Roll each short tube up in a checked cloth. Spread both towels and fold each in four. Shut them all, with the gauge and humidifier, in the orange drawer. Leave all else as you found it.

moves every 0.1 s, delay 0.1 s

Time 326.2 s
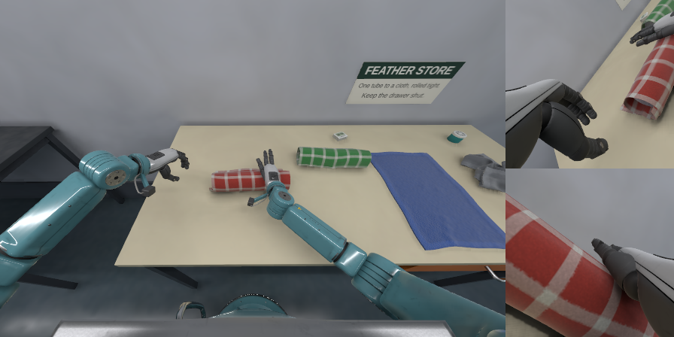C549 R515638363490583554506446584029t555604575i526643597m505653602e570605264 L440610345510597523460525412034t515478624i521429625m504428625e386584253 E500549

R501502513
R501502513t499500499
R501502513
R501502514t500500499
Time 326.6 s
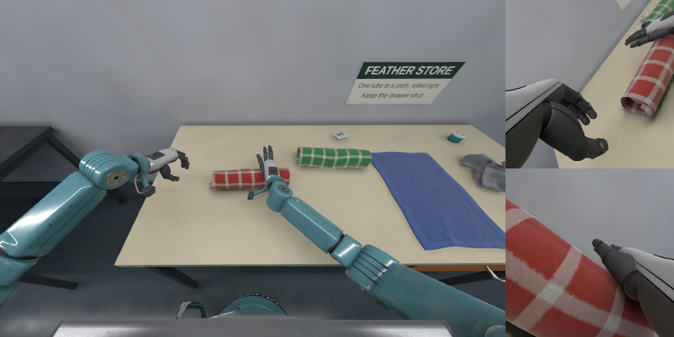C549 R515638369490584554506446584029t554604574i526643597m505653602e568604268 L440610344510597523460525412034t515478624i521429625m504428625e386584253 E500549

R500502511t501500500
hold
Rt501500500
hold
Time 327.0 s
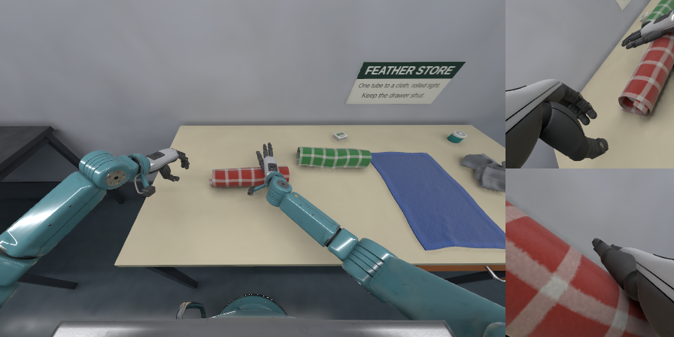C549 R515638372490584554506447584029t555604574i526643597m505653602e566602270 L440610344510597523460525412034t515478624i521429625m504428625e386584253 E500549

Rt500500501
Rt500500501
L505501499502497499500
Rt501499500 L512502497504494498500
